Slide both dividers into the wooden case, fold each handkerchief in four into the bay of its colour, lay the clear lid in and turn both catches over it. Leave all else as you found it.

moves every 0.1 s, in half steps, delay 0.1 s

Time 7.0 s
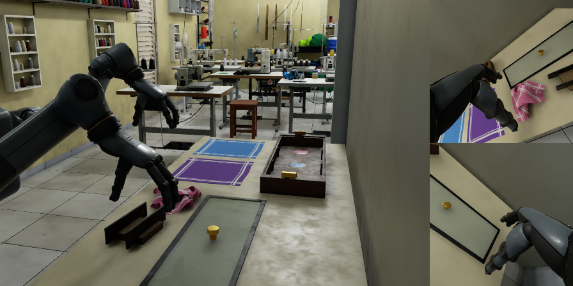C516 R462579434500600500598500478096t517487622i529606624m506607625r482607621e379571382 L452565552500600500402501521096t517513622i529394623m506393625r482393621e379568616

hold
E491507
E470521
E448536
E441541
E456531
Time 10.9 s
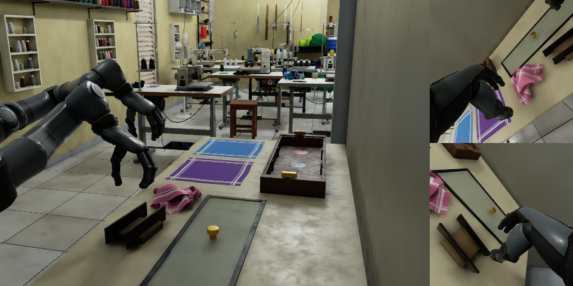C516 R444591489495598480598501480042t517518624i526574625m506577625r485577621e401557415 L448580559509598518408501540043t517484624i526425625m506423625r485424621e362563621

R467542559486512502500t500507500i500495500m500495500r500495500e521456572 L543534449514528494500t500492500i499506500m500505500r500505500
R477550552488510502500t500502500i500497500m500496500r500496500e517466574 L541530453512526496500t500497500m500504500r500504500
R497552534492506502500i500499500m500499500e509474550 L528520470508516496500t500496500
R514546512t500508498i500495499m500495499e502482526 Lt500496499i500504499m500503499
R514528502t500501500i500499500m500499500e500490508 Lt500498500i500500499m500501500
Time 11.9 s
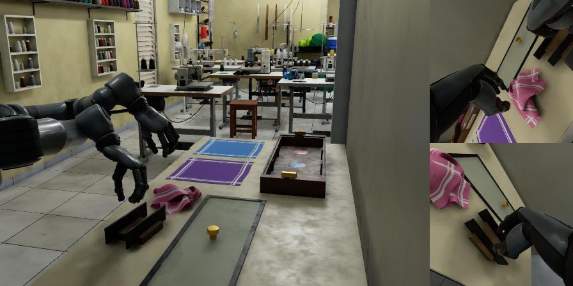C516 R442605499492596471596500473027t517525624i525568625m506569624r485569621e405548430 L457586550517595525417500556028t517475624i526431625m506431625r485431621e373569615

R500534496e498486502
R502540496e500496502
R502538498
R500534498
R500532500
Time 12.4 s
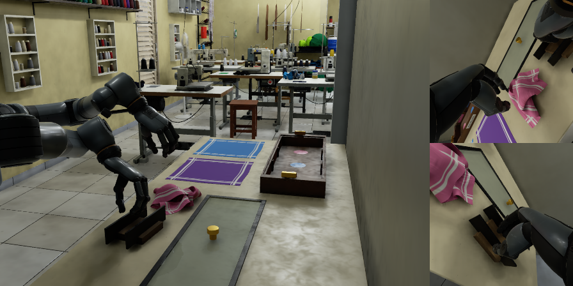C516 R442616498492595471596500473027t517525624i525569625m506569624r485569621e405549431 L457586550517595525417500556028t517475624i526431625m506431625r485431621e373569615

R500522500
hold
hold
Rt500503500i500497500m500499501r500498500
R500498498500502500500t500506500i499494500m500496501r500495500
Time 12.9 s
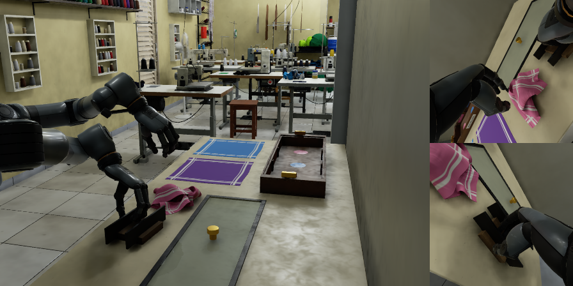C516 R442618498492596471596500473027t517525624i525568625m506569625r485569621e405550431 L457586550517595525417500556028t517475624i526431625m506431625r485431621e373569616

Rm500495500r500495500
R500500500t500505500i499494500m500494500r500494500
Rt500505500i499494500m500494500r500494500
Rt500505500i499494500m500494500r501494500
Rt500505500i499493500m500494500r501494500
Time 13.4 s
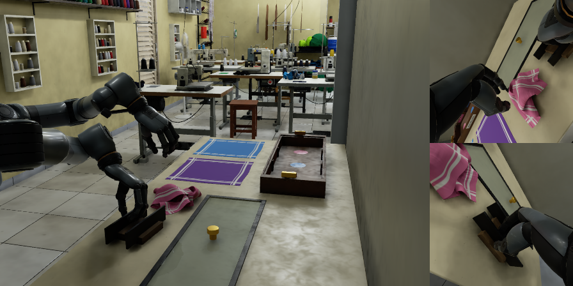C516 R442618498492595472596500472009t517534624i525559625m506560625r486560621e405550431 L457586550517595525417500556028t517475624i526431625m506431625r485431621e373569615

Rt500505500i499493500m500494500r501494500
Rt500501499i500497499m500494499r501494500
Rt500505498i500494498m500498499r501493500
Rt502519493i499487495m500496498
Rt504532486i498481492m500493496
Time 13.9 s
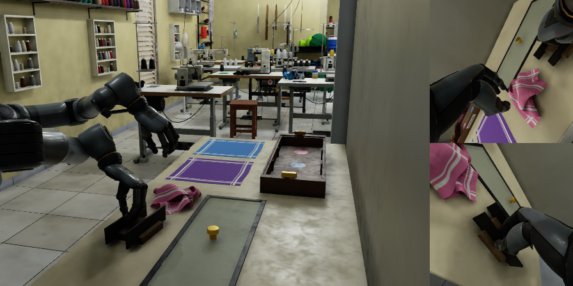C516 R442618498492595471596500472001t517537623i524555625m506553624r487551622e405550431 L457586550517595525417500556028t517475624i526431625m506431625r485431621e373569615

Rt505537481i498477489m500491495r501493497
Rt505535482
Rt505535482i498476488m500491495r501491496
hold
hold
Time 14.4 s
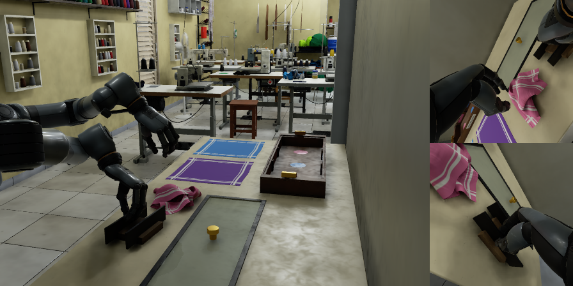C516 R442618498492595472596500472000t517538623i524555625m506553624r487550622e405550431 L457586550517595525417500556028t517475624i526431625m506431625r485431621e373569615

hold
R498478500
R498454500
R496444500e492468494
R492442498500498500500e488452498
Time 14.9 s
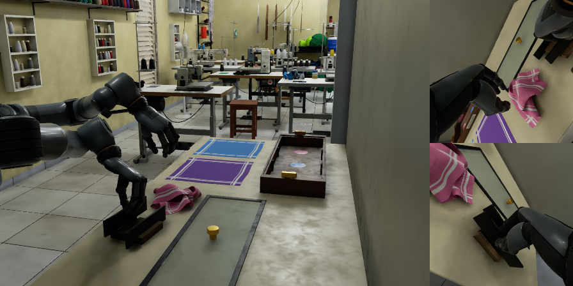C516 R441609498492596472596500472000t517538623i524555625m506553624r487550622e404546430 L457586549517595525417500556028t517475624i526431625m506431625r485431621e373569615

R484430494500496500500e480436488 L500500494
R478420490500490500500e478444478 L498502488
R482438480500478500500e477468458 L496504476500502500500
R491462468500470500500e475482442 L493504464
R499480464500466500500 L493506458
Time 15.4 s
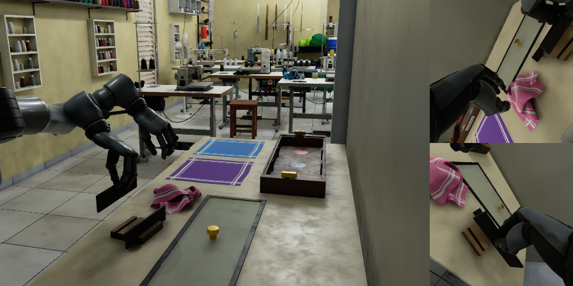C516 R438594494496596471599500487000t517538623i524555625m506553624r487550622e398535422 L456587545517596524417500556028t517475624i526431625m506431625r485431621e376570614

R503488466500464500500 L493506458
R505494466498464500500e475516438 L493506460
R505496466498464500500t506535481m500493496 L491506462
R505498468500464500500 L491506462
R505498466500464500500 L491504460
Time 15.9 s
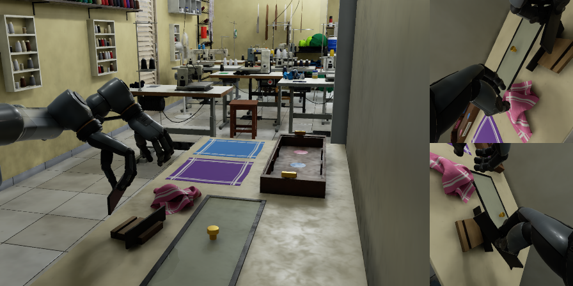C516 R439592484508595471597500525000t517538623i524555625m506553624r487550622e390537404 L454589533517596524417500556028t517475624i526431625m506431625r485431621e382573609

R505498466500464500500 L493506460
R505498466500464500500 L493506460
R505498466500464502500 L493506462
R505498466500464502500 L493506462
R505498466500464500500 L493506460
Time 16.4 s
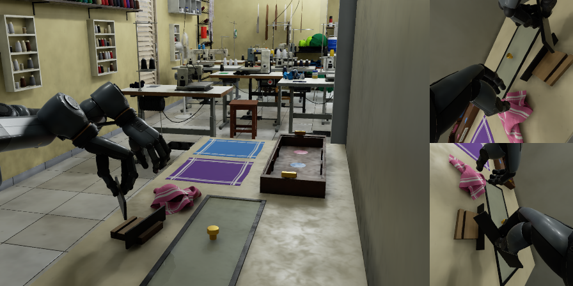C516 R441591475517596476582500557000t517538623i524555626m506553624r487550622e378540390 L452590522517596524417500556028t517475624i526431625m506431625r485431621e389575602

R505498466500464500500 L491508460
R505498466500464502500 L491506460
R507498464500464502500 L493506460
R507498464500462500500e458492481 L493506460e520496474
R505498464500462500500t505535482m500493497r501491496 L493506460
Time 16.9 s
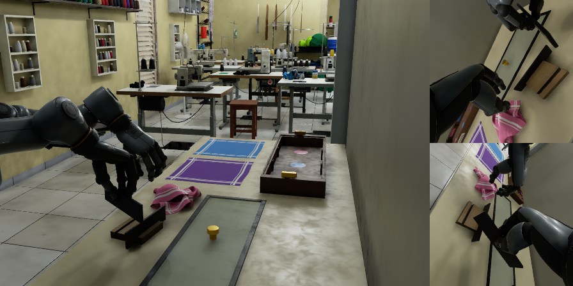C516 R443591466523596483561500579000t517538623i524555626m506553624r487550622e365540382 L451592512516596524417500556028t517475624i526431625m506431625r485431621e394575595

R505496464498464500500 L491506460
R505498466498464500500 L491506460
R505498468500462500500 L493506462
R505498466500462500500 L493508462
R505498466500462502500 L493506462502500500500
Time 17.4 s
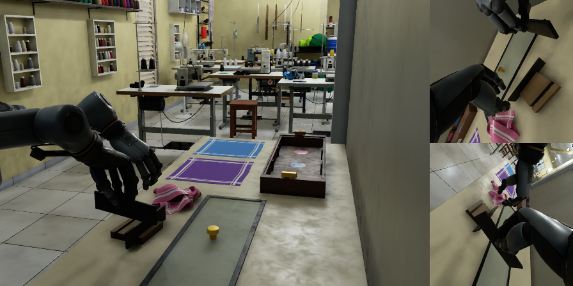C516 R445590457529595492530499595000t517538623i524555626m506553624r487549622e359540379 L449594501516596524417500556028t517475624i526431625m506431625r485431621e399576587

R507496464500464502500 L493508462
R507496462500464500500 L493508460
R507496458500462500500 L495512458
R507498450500462500500 L499518460
R509496442500464500500 L505530464
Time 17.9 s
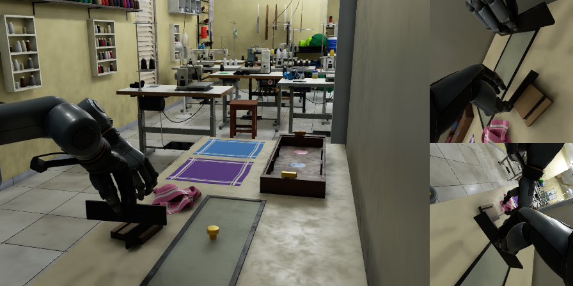C516 R447589445530595502496499600000t517538623i524555626m506553624r487549622e360542379 L448597490516596525417499556028t517475624i526431625m506431625r485431621e403577577

R509498440500478500500 L516538478
R507498444498492500500 L522542492
R505498468498498500500 L514528500
L504508502
R500500500 L500500502
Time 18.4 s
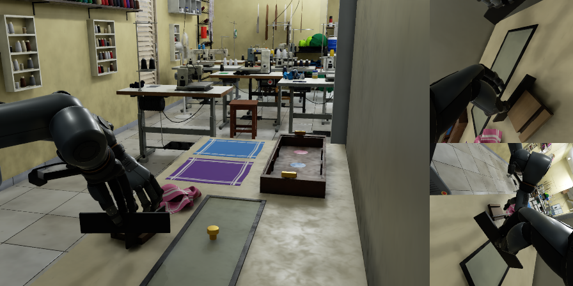C516 R449589434529595505486499599000t517538623i524555626m506553624r487549622e359543379 L451605487516596525417499556028t517475624i526431625m506431625r485431621e404580575

hold
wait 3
R498500500 L500498498
hold
hold
hold
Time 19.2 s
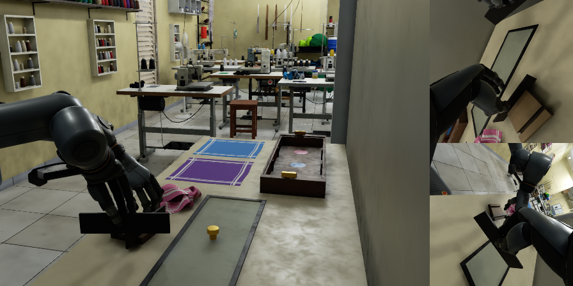C516 R448589434529595505486500599000t517538623i524555626m506553624r487549622e359543378 L451605487516596525417499556028t517475624i526431625m506431625r485431621e404580574

L512500482500498498500
L525500464500494498500
L531498452500492500500e517482446
Re498492502 L533500449500490500500
L533498449498490498500
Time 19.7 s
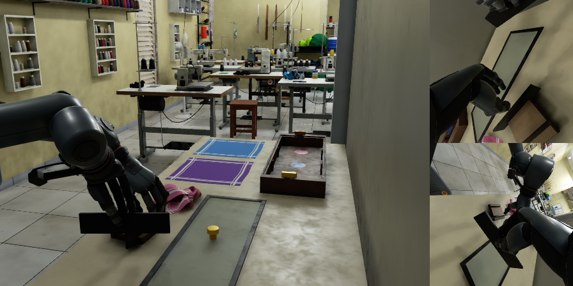C516 R448589434529595504486500599000t517538623i524555626m506553624r487549622e359542379 L457605479515596526415499552028t517475624i526431625m506431625r485431621e407577563

L533498451498492498500
R500498502 L533498451500490498500
L531502453500490498500
Rt505534483i498475488m500494497r501491495 L523516466500494498500
L514528482
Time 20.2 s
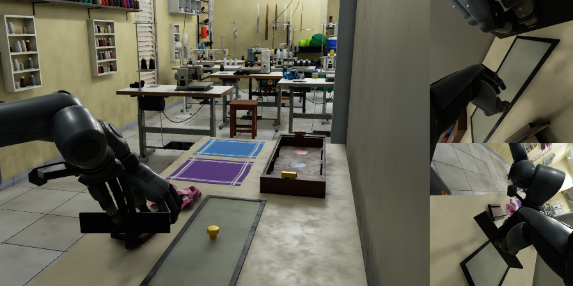C516 R449589434529595505486500599000t517538623i524555626m506553624r487549622e359542379 L466606465513595527410499544028t517475624i526431625m506431625r485431621e408575547

L506536494
L500538500498500498500
R500500500 L498538500
L500534500
L500522500
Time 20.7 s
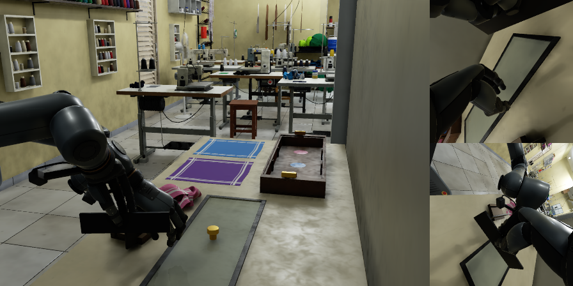C516 R449589434529595505486500599000t517538623i524555626m506553624r487548621e359542379 L467616464513596526410501543028t517475624i526431625m506431625r485431621e407579547

hold
R498500500
Lt500496500i500503500m500503500r500503500
Lt500494500i500505500m500505500r500505500
Li500505500m500505500r500505500
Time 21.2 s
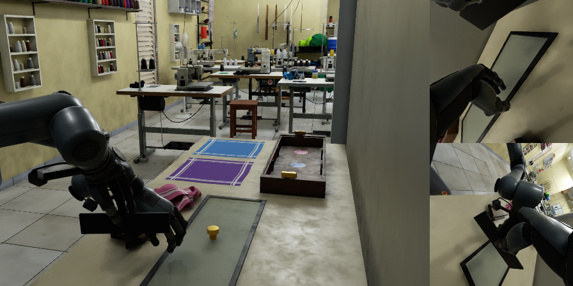C516 R448589434529595505486500599000t517538623i524555626m506553624r487548621e359542379 L467617464513596526410501544024t517473624i525432625m506433625r486433621e407580547

Lt500495500i500505500m500505500r500505500
R500498500 Lt500495500i500505500m500505500r500505500
Lt500495500i500505500m500505500r500505500
Lt500494500i499505500m500505500r500506500
Lt500495500i499505500m500505500r500506500
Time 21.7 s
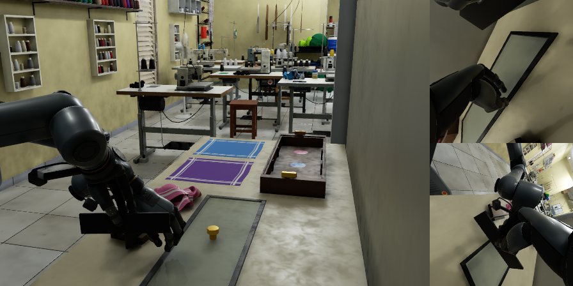C516 R448589434529595505486500599000t517538623i524555626m506553624r487548621e359542379 L467617464513596526410501544008t517465624i525440625m506441625r486441621e407580547

Lt500494500i499506500m500506500r501506500
Lt500495500i499506500m500506500r500505500
Lt500495498i500503499m500502499
Lt501483494i499510496m500505498
Lt503474488i499515493m500508496
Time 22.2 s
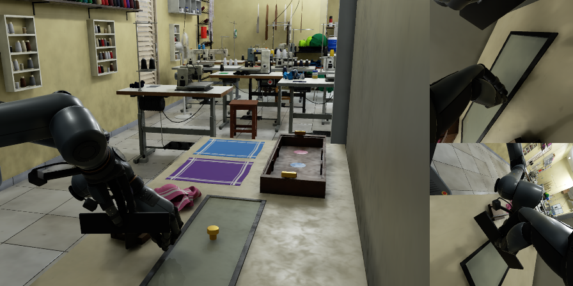C516 R448589434529595505486500599000t517538623i524555626m506553624r487548621e359542379 L467617464513596526410501544000t517457623i524447625m506448624r487448621e407580547

Lt503479491i499513495m500507497
Lt502488496i499509497m500504499
Lt501497499i500503499m500501500
Lt500500499i500502499m500500499
Lt500500499i500501499m500500499
Ri498474487m500495498r501491495 Lt500498499i500502500
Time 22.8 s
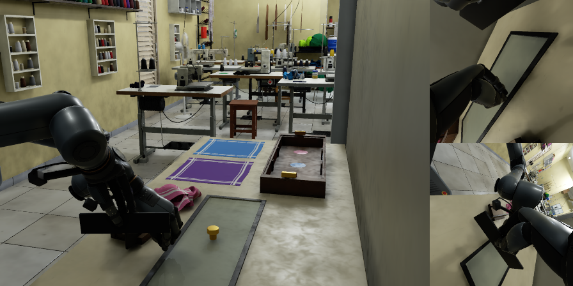C516 R448589434529595505486500599000t517538623i524555626m506553624r487548621e359542379 L467617464513596526410501544000t516458623i524447625m506448624r487448621e407580547

L500496500
L500478500m500501500
L500458502i500503499
L498450502e506472502
L494446500i500502499
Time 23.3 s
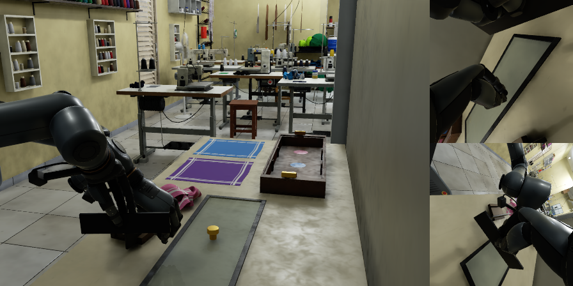C516 R448589434529595505486500599000t517538623i524555626m506553624r487548621e359542379 L467610464514596526410501544000t516458623i524447625m506449624r487448621e407576547

L484432502
R498500502 L474422510500504500500
R494500506 L469434539500516502500
R490498510 L467454569502526502500
R490498512 L471476586500532502500
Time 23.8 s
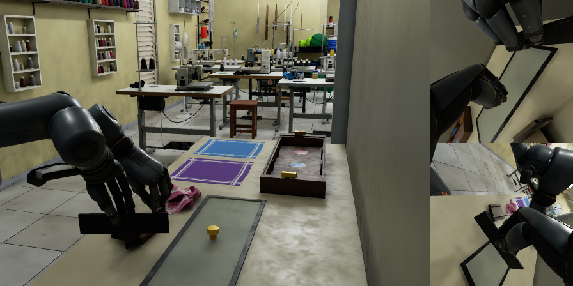C516 R447589435529595505486499599000t517538623i524555626m506553624r487548621e358542379 L460593472517595525415501553000t516458623i524447625m506449624r487448621e408572557

R488498512 L473490590500534502500e482512608
R488498512 L475498588500534502500e472510608
R488498510 L477498586500536502500t501497499
R488498510 L477498588500536502500
R488498510 L477498588500534502500
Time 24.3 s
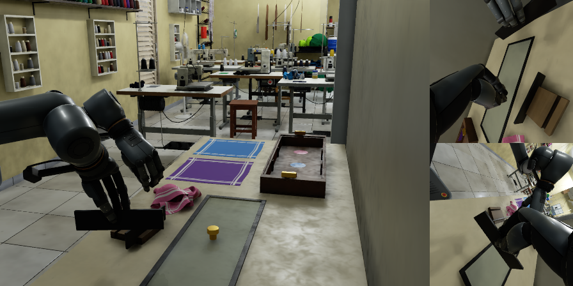C516 R444589439530595505486500599000t517538623i524555626m506553624r487548621e357541378 L453591498525595517440501580000t516458623i524447625m506449624r487448621e400575586

R488498510 L477498588500534504500
R488500510 L477498588502536504500
R488500510 L477498588500536502500
R486498512 L479498590500534502500
R488498512 L479498590500534502500
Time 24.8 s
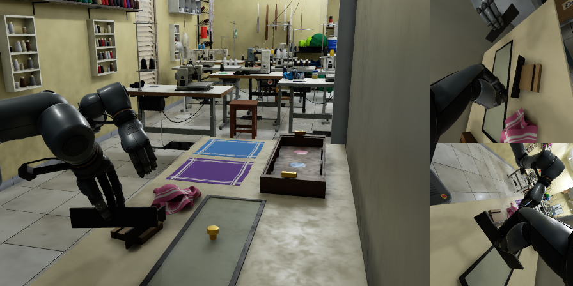C516 R441589441530595505486499599000t517538623i524555626m506553624r487548621e355541378 L447590519528595510466500594000t516458623i524447625m506449624r487448621e382575608

R488500510 L479496590500534502500
R488500510 L479496590500536502500
R488498510 L479498590500536502500
R488498510 L479498590500534502500
R490500510 L481498584500532502500t500497499
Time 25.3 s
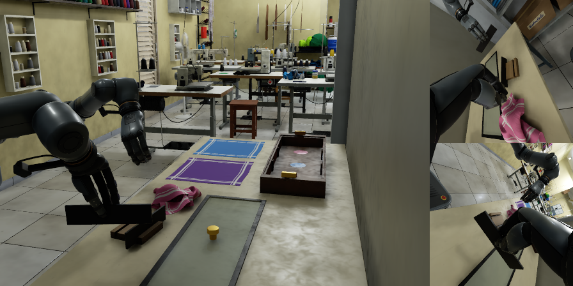C516 R438588444529595505486499599000t517538623i524555626m506553624r487548621e353540377 L441589543530595501499500600000t516458623i524447625m506449624r487448621e365572619

R492500508498500500500 L485498568500526502500
R494500506 L489498550500518502500
R496500504 L493500536500514502500
R496500502 L494500524500510502500
L496500512
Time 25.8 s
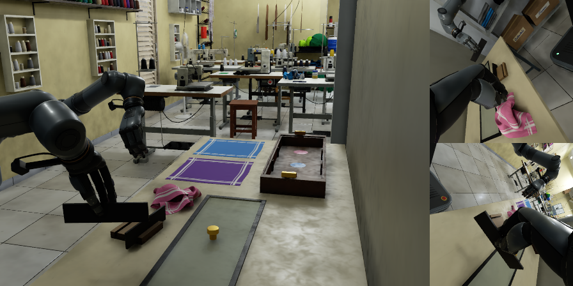C516 R436588446529595504486500599000t517538623i524555626m506553624r487548621e353540377 L438588556529596495517500599000t516458623i524447625m506449624r487448621e359571622

hold
hold
L500500502
L500500500
L502502488500494500500t500502500i500498500m500496500r500496500
L504504472500486500500t500512501i501488501m500488501r499489500
